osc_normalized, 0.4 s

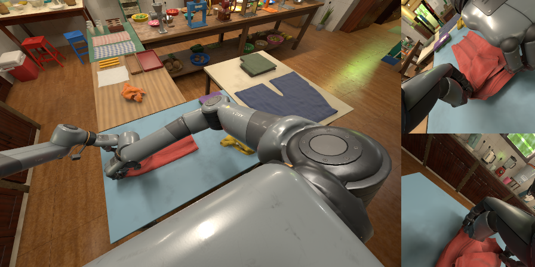R 446 207 55, 0 6 -100, 0 100 6, 0, tips 15 43 121, 24 57 124, 6 57 125, -13 51 121. L 585 206 53, -1 5 -100, 1 100 5, 0, tips 17 -50 118, 24 -56 124, 6 -56 124, -13 -51 121. Base. Camera 113 -32 688, 49 -25 -83, -46 -89 0

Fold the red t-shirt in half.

[-0.002, -0.046, 0.064, 0.009, 0.003, 0.000, 1.00, 0.000, 0.000, 0.000, 0.000, 0.000, 0.000, 0.000, 0.000, 0.000, 0.000, 0.000, 0.000, 0.000, -0.047, 0.064, 0.025, 0.003, 0.000, 1.00, 0.000, 0.000, 0.000, 0.000, 0.000, 0.000, 0.000, 0.000, 0.000, 0.000, 0.000, 0.000, 0.000, 0.000, 0.000]
